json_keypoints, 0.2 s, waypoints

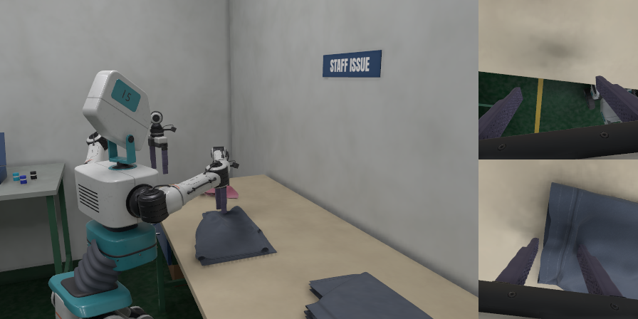R 543 14 833, -3 -7 -100, -37 -93 7, 67. L 438 367 981, 0 0 -100, -13 -99 0, 128. Base. Camera -563 -1328 1441, 66 72 -21, 74 -68 -2
{"right": {"points": [546.5, 22.4, 952.6, 559.1, 54.7, 829.8, 526.9, -26.0, 836.2]}, "left": {"points": [437.9, 367.0, 1101.4, 428.6, 293.1, 981.7, 447.2, 440.0, 981.1]}, "base": [0.0, 0.0, 0.000]}

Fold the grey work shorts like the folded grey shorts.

{"right": {"points": [546.2, 22.2, 943.7, 559.1, 54.7, 820.9, 526.8, -26.0, 827.1]}, "left": {"points": [437.9, 366.8, 1101.5, 428.6, 292.9, 981.8, 447.1, 439.8, 981.2]}}
